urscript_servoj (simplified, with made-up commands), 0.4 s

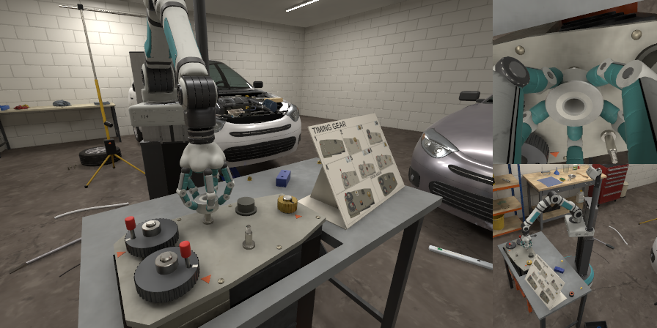R joints -18 44 93 0 43 -30, 611 177 113, 0 0 -100, 68 74 0, 49, tips 0 -33 145, 31 -10 146, 19 27 146, -19 26 146, -32 -10 146. Torso joints 745. Base. Camera 1139 197 385, -93 14 -33, 16 99 -2
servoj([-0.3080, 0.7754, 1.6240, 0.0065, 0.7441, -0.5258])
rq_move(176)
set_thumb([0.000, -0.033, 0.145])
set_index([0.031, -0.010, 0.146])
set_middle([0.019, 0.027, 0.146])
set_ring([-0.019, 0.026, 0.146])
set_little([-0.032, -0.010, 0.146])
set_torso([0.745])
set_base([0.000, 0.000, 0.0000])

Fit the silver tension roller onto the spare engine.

servoj([-0.3078, 0.8274, 1.6133, 0.0067, 0.7023, -0.5264])
rq_move(200)
set_thumb([0.000, 0.000, 0.126])
set_index([-0.011, 0.005, 0.115])
set_middle([-0.005, -0.010, 0.116])
set_ring([0.007, -0.010, 0.115])
set_little([0.012, 0.002, 0.116])
